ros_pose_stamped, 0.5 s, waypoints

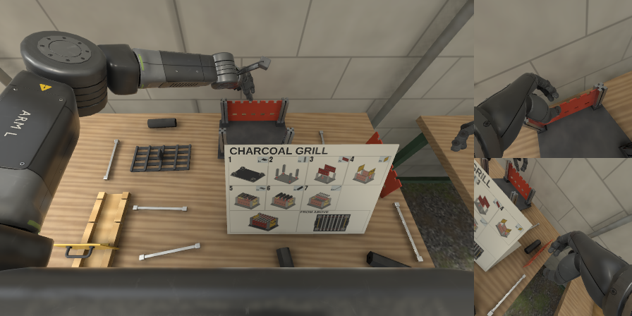R 299 -495 1085, -2 0 -100, 95 30 -2, 36, tips 15 21 124, 24 72 125, 6 72 125, -10 40 67, -21 39 60. L 626 -47 960, 6 -34 -94, -100 0 -6, 17, tips 15 -31 124, 23 -63 125, 7 -63 125, -10 -42 59, -22 -41 53. Base. Head 0 58. Camera 61 -4 1456, 53 0 -85, 0 -100 0
right_pose: {position: {x: 0.2991, y: -0.4950, z: 1.0849}, orientation: {x: -0.593, y: -0.805, z: 0.006, w: 0.008}}
right_gripper: {position: 0.0361}
right_thumb: {thumb_x: 0.0151, thumb_y: 0.0210, thumb_z: 0.1243}
right_index: {index_x: 0.0239, index_y: 0.0718, index_z: 0.1254}
right_middle: {middle_x: 0.0061, middle_y: 0.0724, middle_z: 0.1251}
right_ring: {ring_x: -0.0100, ring_y: 0.0402, ring_z: 0.0665}
right_little: {little_x: -0.0213, little_y: 0.0390, little_z: 0.0598}
left_pose: {position: {x: 0.6263, y: -0.0473, z: 0.9602}, orientation: {x: 0.692, y: -0.700, z: 0.145, w: 0.101}}
left_gripper: {position: 0.0172}
left_thumb: {thumb_x: 0.0152, thumb_y: -0.0307, thumb_z: 0.1243}
left_index: {index_x: 0.0233, index_y: -0.0629, index_z: 0.1254}
left_middle: {middle_x: 0.0071, middle_y: -0.0629, middle_z: 0.1251}
left_ring: {ring_x: -0.0102, ring_y: -0.0415, ring_z: 0.0586}
left_little: {little_x: -0.0221, little_y: -0.0408, little_z: 0.0530}
base: {forward: 0.0000, left: 0.0000, turn_left: 0.000}
head: {pan: 0.001, tilt: 1.013}

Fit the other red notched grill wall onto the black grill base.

right_pose: {position: {x: 0.3692, y: -0.4894, z: 1.0208}, orientation: {x: -0.325, y: -0.946, z: 0.018, w: 0.005}}
right_gripper: {position: 0.0357}
right_thumb: {thumb_x: 0.0152, thumb_y: 0.0208, thumb_z: 0.1243}
right_index: {index_x: 0.0238, index_y: 0.0718, index_z: 0.1254}
right_middle: {middle_x: 0.0061, middle_y: 0.0723, middle_z: 0.1252}
right_ring: {ring_x: -0.0100, ring_y: 0.0402, ring_z: 0.0668}
right_little: {little_x: -0.0206, little_y: 0.0386, little_z: 0.0593}
left_pose: {position: {x: 0.5432, y: 0.1070, z: 1.0464}, orientation: {x: 0.716, y: -0.691, z: 0.080, w: 0.056}}
left_gripper: {position: 0.0396}
left_thumb: {thumb_x: 0.0152, thumb_y: -0.0198, thumb_z: 0.1243}
left_index: {index_x: 0.0233, index_y: -0.0741, index_z: 0.1254}
left_middle: {middle_x: 0.0061, middle_y: -0.0743, middle_z: 0.1250}
left_ring: {ring_x: -0.0102, ring_y: -0.0397, ring_z: 0.0659}
left_little: {little_x: -0.0215, little_y: -0.0395, little_z: 0.0584}
